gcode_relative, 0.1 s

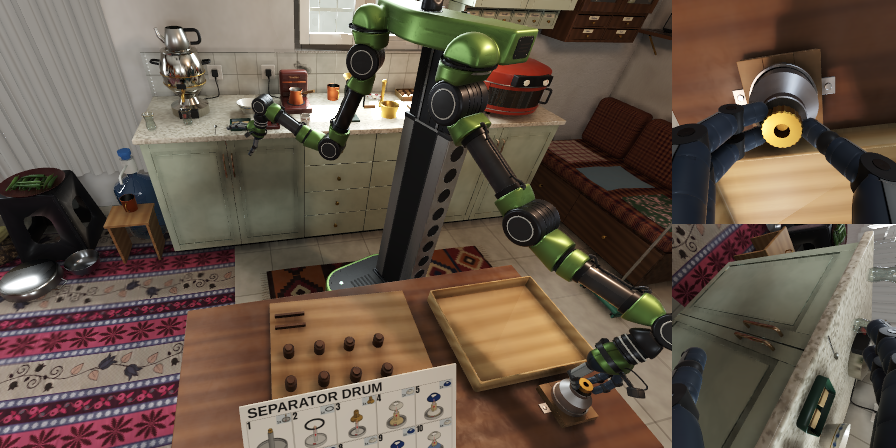R 445 -648 151, 50 -60 -62, 40 -47 79, 126, tips 0 -75 146, 12 74 147, -12 74 147. L 101 842 109, 0 1 -100, 86 -52 -1, 26, tips 0 22 145, 12 -21 146, -12 -21 147. Base. Camera 862 849 902, -43 -64 -64, -86 51 6

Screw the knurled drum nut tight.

T2 G91 G1 X0.0 Y0.0 Z0.0 A0.0 B0.0 C0.0 S10.8
